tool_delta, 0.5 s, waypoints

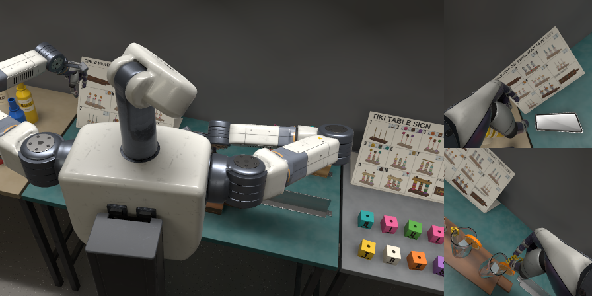R 48 1036 1000, -1 100 0, 10 0 100, 2, tips 16 33 125, 17 56 126, 7 44 65, -11 42 58, -22 41 52. L -438 967 1222, 0 100 0, -24 0 -97, 27, tips 15 -18 124, 15 -76 126, 7 -44 74, -10 -40 66, -21 -39 59. Base. Camera 1281, 5 71 70, 100 -7 0

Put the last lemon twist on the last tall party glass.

R551499539499499518499t500506498i500494498m500500501r500500500l501499501 L500501500500499500499t500500500i500499500m500500499r500500499l500500500
